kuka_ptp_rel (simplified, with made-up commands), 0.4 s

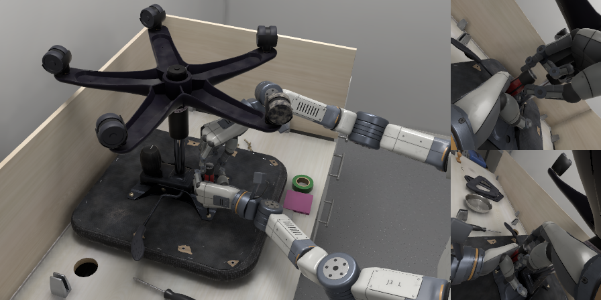R joints 79 23 -48 51 84 -63 -31, 648 -89 228, 20 23 -95, 65 70 31, 10, tips 15 30 124, 16 65 125, 7 45 63, -10 43 57, -22 41 51. L joints 65 -9 -81 37 137 33 22, 689 -139 177, 60 -80 -1, -80 -60 0, 20, tips -2 -3 123, 20 -38 68, 6 -37 68, -9 -34 63, -20 -35 60. Torso joints 481. Camera 344 779 1033, 23 -74 -63, -95 -32 3

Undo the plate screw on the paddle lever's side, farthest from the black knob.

R: PTP_REL {A1 -0.54, A2 0.08, A3 0.02, A4 0.29, A5 -0.09, A6 0.36, A7 -0.08}
R: GRIP(0.0)
R: SET_thumb({thumb_x 0.1, thumb_y 1.5, thumb_z -0.5})
R: SET_index({index_x 0.2, index_y -2.0, index_z -0.9})
L: PTP_REL {A1 0.00, A2 -0.02, A3 0.00, A4 -0.06, A5 -0.04, A6 -0.02, A7 0.05}
L: GRIP(20.8)
L: SET_thumb({thumb_x -0.5, thumb_y 1.0, thumb_z 0.1})
L: SET_index({index_x 1.6, index_y 0.9, index_z 0.1})
